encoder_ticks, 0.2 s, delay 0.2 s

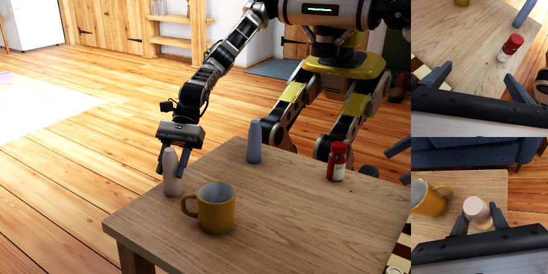R joints 56 7 -45 46 -150 44 12, 717 -88 69, 71 21 -68, 29 -96 0, 41. L joints -2 54 9 95 99 -74 114, 429 350 99, 38 -66 -65, -87 -49 -2, 110. Torso joints 56. Camera 1254 462 533, -70 -57 -44, -62 78 -3
2685,2124,1537,2573,342,2544,2187,41,2024,2665,2146,3128,3169,1208,3345,110,56

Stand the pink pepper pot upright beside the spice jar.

2690,2131,1538,2595,342,2565,2194,31,2023,2665,2147,3128,3170,1208,3345,110,56
